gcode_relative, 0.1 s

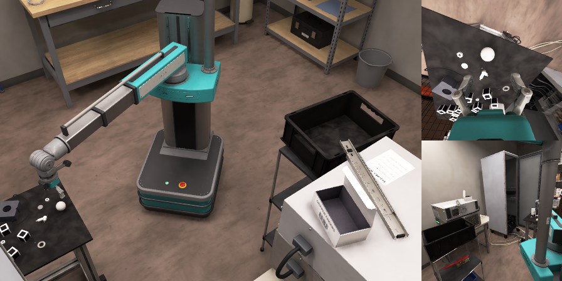R 810 -317 121, 0 1 -100, 38 92 1, 64. Camera 1704 475 1433, -70 -12 -70, -17 99 0

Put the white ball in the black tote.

G91 G1 X0.1 Y0.0 Z-10.1
